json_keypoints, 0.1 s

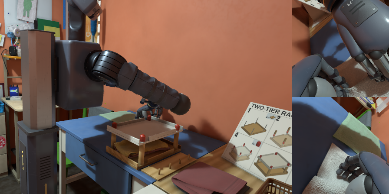R 486 6 36, 0 0 -100, 2 100 0, 40, tips 15 19 124, 21 74 125, 4 75 125, -12 75 122, -28 77 109. L 605 11 53, 0 -3 -100, 3 100 -3, 0, tips 15 -34 124, 22 -48 125, 4 -46 125, -13 -47 122, -28 -49 109. Base. Camera -394 -874 432, 70 69 -18, 71 -70 7
{"right": {"points": [485.4, 6.3, 155.7, 485.1, -23.7, 35.7, 486.5, 36.3, 35.8], "thumb": [15.1, 19.4, 124.0], "index": [21.4, 74.0, 125.0], "middle": [3.8, 74.9, 125.1], "ring": [-12.5, 74.7, 121.9], "little": [-27.6, 76.9, 109.4]}, "left": {"points": [605.4, 14.6, 172.7, 605.3, 21.2, 52.5, 604.7, 1.2, 53.0], "thumb": [15.2, -33.7, 123.8], "index": [21.6, -47.9, 124.9], "middle": [4.0, -45.9, 124.7], "ring": [-12.5, -47.5, 122.0], "little": [-27.7, -49.0, 109.0]}, "base": [0.0, 0.0, 0.000]}

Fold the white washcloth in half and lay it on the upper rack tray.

{"right": {"points": [485.4, 6.3, 148.6, 485.2, -23.6, 28.6, 486.6, 36.4, 28.6], "thumb": [15.3, 19.5, 124.0], "middle": [3.8, 75.1, 125.0], "ring": [-12.5, 74.8, 121.9], "little": [-27.5, 76.5, 109.4]}, "left": {"points": [605.4, 14.6, 172.4, 605.3, 21.2, 52.2, 604.7, 1.2, 52.8], "thumb": [20.2, -74.0, 102.5], "index": [18.3, -26.0, 113.2], "middle": [5.0, -35.7, 118.0], "ring": [-12.5, -48.2, 121.9], "little": [-27.6, -49.0, 109.0]}}
